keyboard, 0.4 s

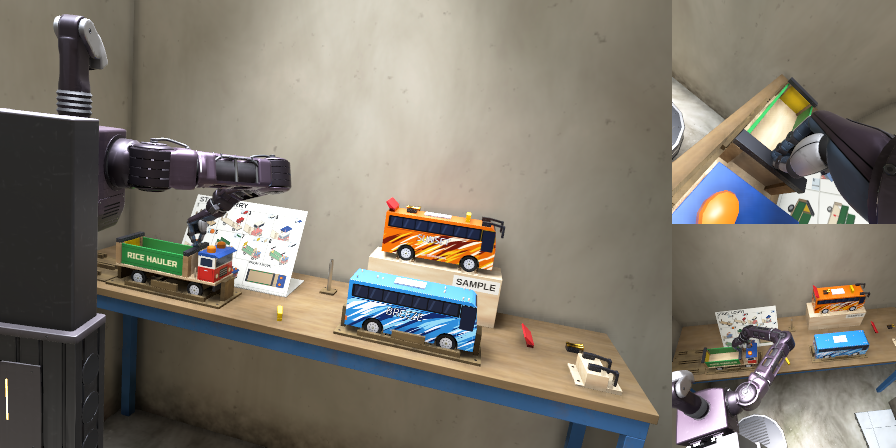R -389 413 1477, -1 100 0, -96 -1 28, 0, tips 12 34 104, 19 40 105, 6 41 104, -8 35 51, -18 34 46. Base. Camera 1358, 2 20 98, 99 -11 0

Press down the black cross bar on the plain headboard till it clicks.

> f10 s1 thumb 3 25 -13 index -4 -12 -6 middle -2 -12 -7 ring 0 0 -2 little 0 0 -2
